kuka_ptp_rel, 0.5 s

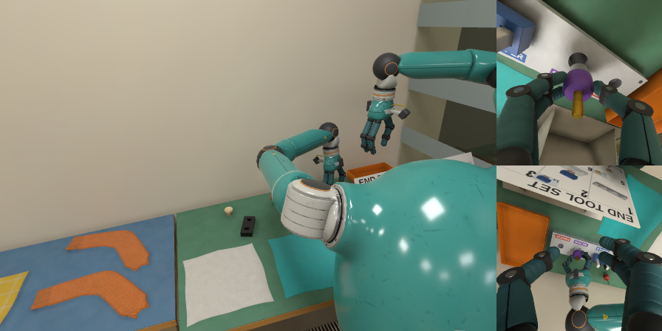R joints 126 55 -75 108 120 -93 -38, 374 -57 1134, 1 1 -100, -51 86 1, 52, tips 0 -35 145, 12 35 147, -12 34 146. L joints 92 30 -68 70 -88 89 6, 520 13 893, -14 -12 -98, 63 -78 0, 33, tips 0 25 145, 12 -24 147, -12 -25 147. Torso joints 460. Base. Camera -438 358 1535, 89 -1 -46, -7 -99 -10

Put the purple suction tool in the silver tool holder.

R: GRIP(53.0)
L: PTP_REL {A1 -0.54, A2 -0.03, A3 -0.06, A4 -2.20, A5 0.13, A6 -0.22, A7 -2.41}
L: GRIP(18.2)
